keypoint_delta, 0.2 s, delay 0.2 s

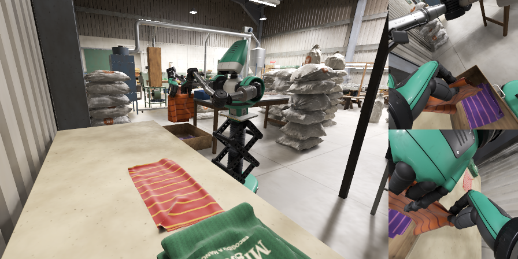R -164 184 1510, -20 97 -14, 48 -3 -88, 0, tips 15 35 124, 21 48 125, 5 49 126, -13 47 122, -28 49 109. L -43 190 1587, 3 100 5, 48 3 -88, 0, tips 15 -32 124, 21 -46 124, 5 -47 125, -12 -47 122, -28 -86 110. Base. Camera 1268, 0 29 96, 100 -1 0

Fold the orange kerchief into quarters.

R500500501t505540479i497479489m500487493l500500500 L500500501t505462481i498520489m500511494r500500500l500500500 B500500500
